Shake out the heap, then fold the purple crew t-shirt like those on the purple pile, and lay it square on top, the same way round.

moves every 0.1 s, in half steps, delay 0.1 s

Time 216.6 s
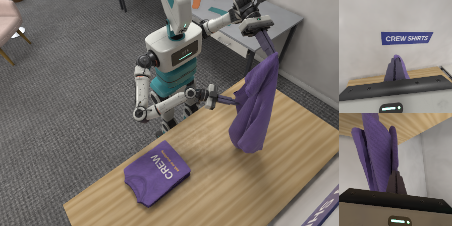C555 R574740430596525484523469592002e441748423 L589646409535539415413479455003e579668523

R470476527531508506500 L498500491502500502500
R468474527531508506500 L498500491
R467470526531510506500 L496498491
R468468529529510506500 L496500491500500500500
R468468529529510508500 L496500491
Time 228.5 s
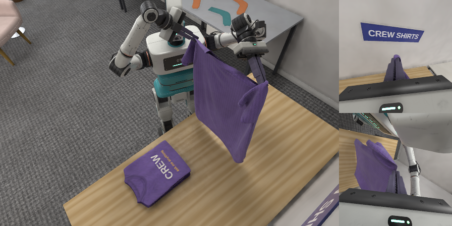C555 R519656462569569524552431550002e428672442 L575655383521542412413467463003e597674491

R485430495 L487432495
R495520493500500500500e483510491 L500522492
R504588491e450556454 L510592488
R504594491 L510598488
R496542497 L499544494
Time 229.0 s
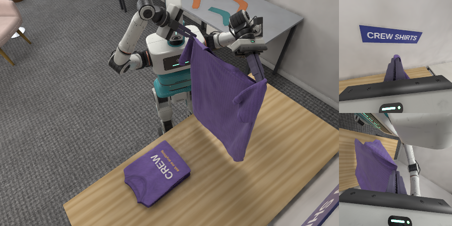C555 R517658459569569524552431550002e426672442 L573657381522541411413467463003e595674489

R492494500 L494496499
R491484502
L500498498
hold
hold
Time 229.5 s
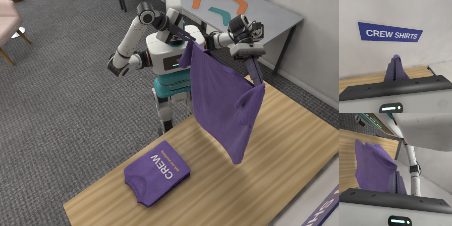C555 R516657459568569524552431551002e426672442 L572657381522542412413467463003e594674489

hold
hold
hold
hold
L500498498
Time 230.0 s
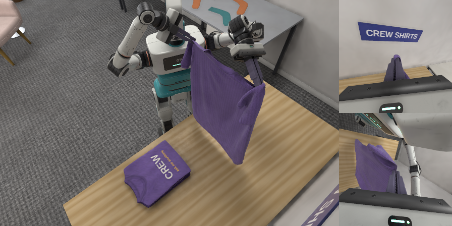C555 R516657459568569524552431551002e426672442 L572657381522542412413467463003e594674489

R493500493498500500500 L494498491
R485500483496500501500 L485500483498500502500
R473498472495502503500 L475500473
R468498467493502503500 L468500465497502504500
R464500465491502502500 L466498463495502503500
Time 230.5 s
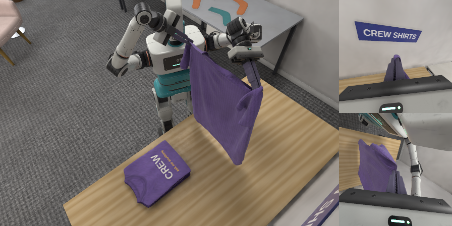C555 R511657454567571521553434553002e424672442 L567657376520541411414465464003e589673485

R462502464491504502500 L466498463495502503500
R462500466493504505500 L464500463495502503500
R461500468493502505500 L462500464495502503500
R461502468491502504500 L462500466493504503500
R461504468489504504500 L461502468493504503500
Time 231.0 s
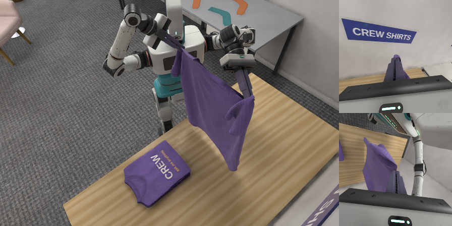C555 R501658445565575514557440556002e420673443 L557657366517539409414461467003e580673479

R461504468489504506500e473492513 L461504468493502503500
R459506470491504506500e466486520 L461504468491502502500
R459508472491504506500e466490520 L461508470491504504500
R461510472489502506500e468494516 L463510471491504504500
R470510478491502504500e478496510 L470508476493502503500
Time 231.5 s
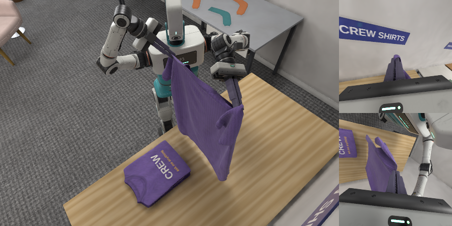C555 R491660437562578505561448559002e413671446 L548659358514534407414457472003e574675475

R476508485493502503500 L479508484496502501500
R487516491495502503500 L489516492
R496526497497502506500 L500528498
R507542505499500508500 L509540506502500502500
R516550513499500508500 L516550511504500501500e539512507
